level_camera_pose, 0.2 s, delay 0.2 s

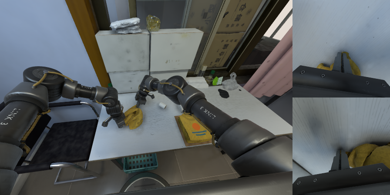R -73 632 529, -34 94 -2, 26 7 -96, 3. L -181 635 343, 0 100 0, -57 0 82, 4. Base. Camera 649, 0 71 70, 100 0 0
R482658382466594498526507404003 L455659336500600500443500582004 B500500500

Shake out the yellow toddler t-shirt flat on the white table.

R484651381465594498525507403002 L455653336503600502445500584002
